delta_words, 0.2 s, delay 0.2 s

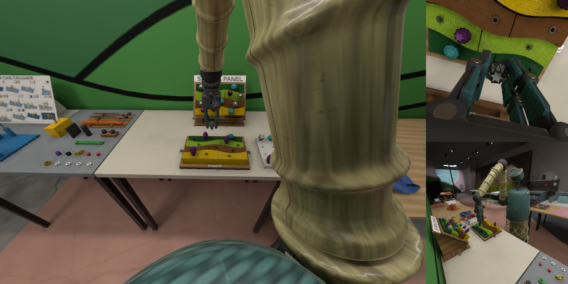R -5 382 585, 1 100 0, -100 1 3, 28. Base. Head -28 41. Camera 535, 0 66 76, 100 0 0

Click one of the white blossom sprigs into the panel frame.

R left 90 down 42 away 24 tipaway 0 close 10 B500500500 E500500
